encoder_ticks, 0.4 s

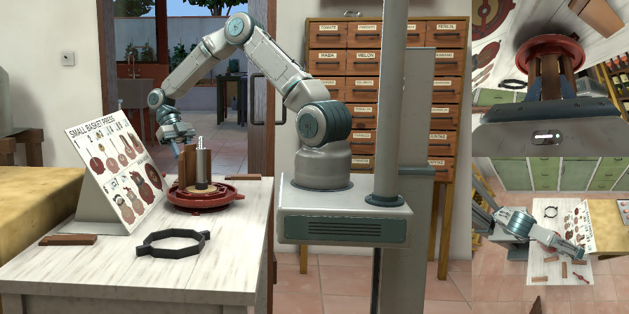R joints 45 47 24 91 -2 84 -156, 456 -169 123, -46 46 -76, -71 -71 0, 37. Torso joints 516. Base. Camera 139 1315 456, 11 -97 -21, -99 -11 0
2555,2577,2319,3079,2021,2999,276,37,516,0,0,2048

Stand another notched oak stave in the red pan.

2554,2588,2316,3079,2018,2988,275,27,516,0,0,2048
